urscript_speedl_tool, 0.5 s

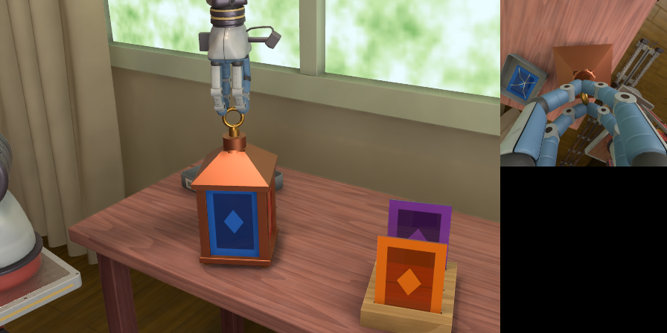R -47 357 1086, 0 100 0, -17 0 -98, 0, tips 19 -6 146, 18 2 144, -18 9 146, -18 -2 145. Base. Camera 658, -2 40 92, 100 4 0

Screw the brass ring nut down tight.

speedl(in_tool([-0.005, 0.001, -0.049, 0.02, 0.03, 0.00]), a=5)
rq_move(208)
set_thumb([0.000, -0.103, 0.043])
set_index([0.000, 0.122, 0.065])
set_middle([0.000, 0.123, 0.067])
set_ring([0.000, -0.124, 0.064])
set_base([0.000, 0.000, 0.000])
